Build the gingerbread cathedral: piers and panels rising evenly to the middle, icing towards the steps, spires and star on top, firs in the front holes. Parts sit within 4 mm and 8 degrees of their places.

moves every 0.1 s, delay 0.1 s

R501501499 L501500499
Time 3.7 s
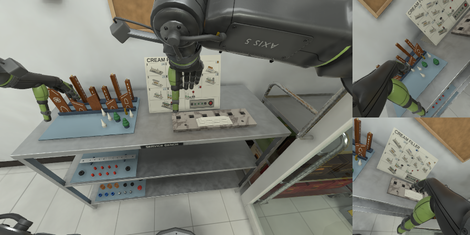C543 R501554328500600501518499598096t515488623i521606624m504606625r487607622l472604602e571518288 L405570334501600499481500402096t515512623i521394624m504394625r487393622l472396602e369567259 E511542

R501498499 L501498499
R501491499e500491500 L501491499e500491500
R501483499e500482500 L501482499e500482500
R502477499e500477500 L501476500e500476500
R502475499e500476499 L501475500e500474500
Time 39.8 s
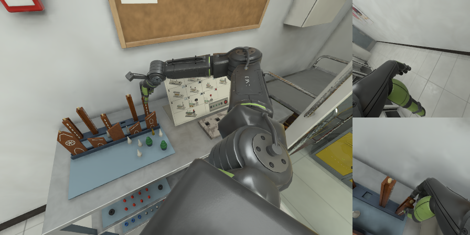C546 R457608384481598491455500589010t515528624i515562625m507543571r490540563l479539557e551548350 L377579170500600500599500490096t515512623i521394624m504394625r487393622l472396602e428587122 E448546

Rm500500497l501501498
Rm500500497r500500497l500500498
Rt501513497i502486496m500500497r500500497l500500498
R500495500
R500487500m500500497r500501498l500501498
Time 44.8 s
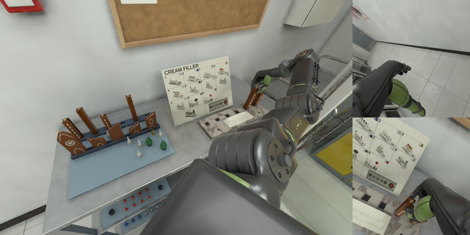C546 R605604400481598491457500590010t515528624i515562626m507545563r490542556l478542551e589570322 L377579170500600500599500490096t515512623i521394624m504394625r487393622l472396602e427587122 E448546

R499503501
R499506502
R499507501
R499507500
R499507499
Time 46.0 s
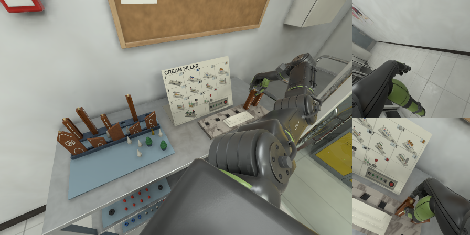C546 R605608401481598491457500590011t515527624i515562626m507545563r490542556l478542551e589571322 L377579170500600500599500490096t515512623i521394624m504394625r487393622l472396602e427587122 E448546

Rt500496500i500504500
Rt500491500i500512499m500500502r500499502l500499501
Rt500493500m500497504r500497503l500498504
Rt500497500i500506500m500498507r500499506l500499503
Rt500501500i500501500m499499507r500500504l501499506
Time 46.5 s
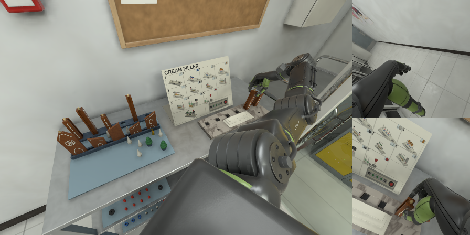C546 R605608401481598491457500590024t515519624i515574625m507543566r490540559l478540554e588571322 L377579170500600500599500490096t515512623i521394624m504394625r487393622l472396602e427587122 E448546

Rm499501506r500499503
Rm500501504r500500502
Rr500500502
Rr500500502l500500501
Rm500500501r500500502
R498496499
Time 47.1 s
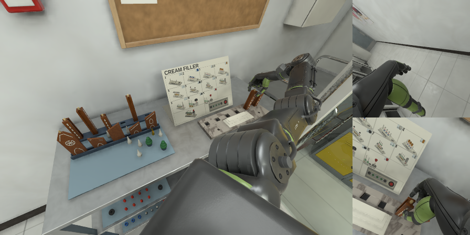C546 R605608401481598491457500590023t515520624i515574625m507543574r490540565l479539559e588571322 L377579170500600500599500490096t515512623i521394624m504394625r487393622l472396602e427587122 E448546

R497487499
R490482496500499500500
R476481491500498500500
R463485485500496499500
R453491481500494499500
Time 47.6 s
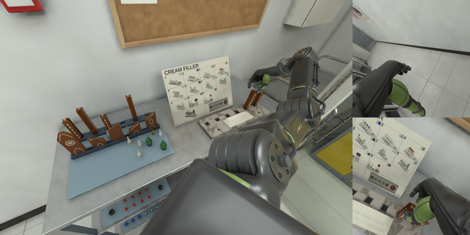C546 R598600398482598491455500589023t515520624i515574625m507543574r490540565l479539559e592576316 L377579170500600500599500490096t515512623i521394624m504394625r487393622l472396602e427587122 E448546

R449496479500491500500e502524483
R447497479500488500500e499520489
R448496480501485499500e498514493
R448496480501483499500e498509496
R448496480501483499500e498506499
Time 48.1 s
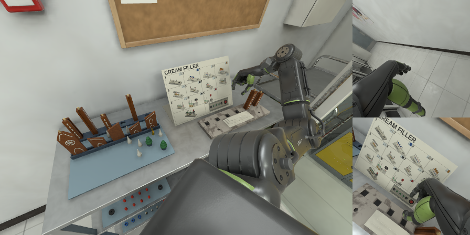C546 R571597387487599490437500578023t515520624i515574625m507543574r490540565l479539559e592585310 L377579170500600500599500490096t515512623i521394624m504394625r487393622l472396602e427587122 E448546

R448496480501483499500e497504502
R448496480501482500500e496502504
R448496480501482500500e496500507
R448496480501482499500e496498509
R449496480502482499500e495495512
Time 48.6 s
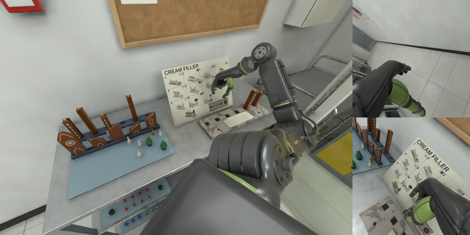C546 R544594375493599489416501554023t515520624i515574625m507543574r490540565l479539559e590586313 L377579170500600500599500490096t515512623i521394624m504394625r487393622l472396602e427587122 E448546

R448495480502483500500e494492514
R449496480501483500500e494490516
R449496480502483500500e492487519
R449496480502483500500e490484522
R449496483502483500500
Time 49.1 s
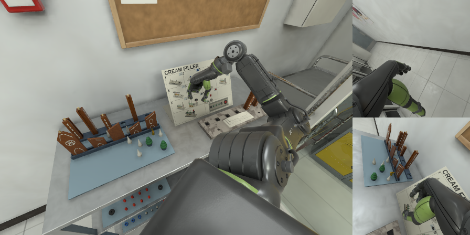C546 R516591364499600491403501524023t515520624i515574625m507543574r490540565l479539559e586580322 L377580170500600500599500490096t515512623i521394624m504394625r487393622l472396602e428587122 E448546

R447496485502482501500
R447496490502483501500
R446496494502483501500
R446496500502483501500
R445496506502483501500
